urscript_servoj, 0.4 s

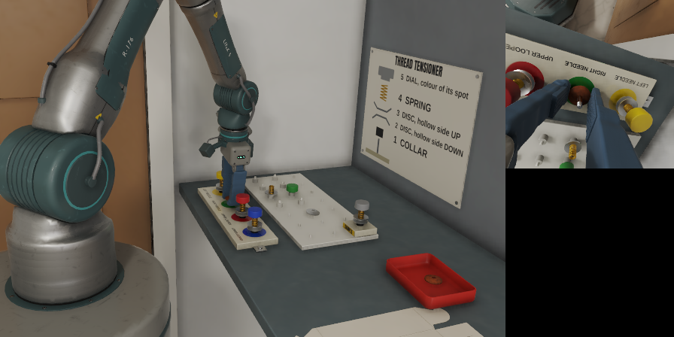R joints 9 33 112 11 30 32, 548 -60 32, 9 8 -99, 76 64 12, 31. Torso joints 124. Base. Camera -549 -507 517, 89 32 -33, 34 -94 2
servoj([0.1599, 0.5806, 1.9617, 0.1857, 0.5310, 0.5513])
rq_move(168)
set_torso([0.124])
set_base([0.000, 0.000, 0.0000])

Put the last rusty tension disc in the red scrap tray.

servoj([0.1598, 0.5308, 1.9565, 0.1699, 0.5860, 0.5700])
rq_move(182)
